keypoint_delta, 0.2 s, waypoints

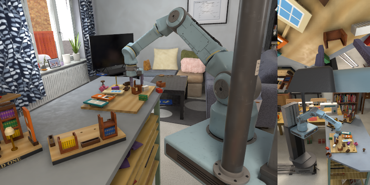R -51 313 1091, 0 100 -1, 75 1 66, 71. Camera 393, -1 32 95, 100 4 0

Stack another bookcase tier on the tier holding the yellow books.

R500504500500500500500500500
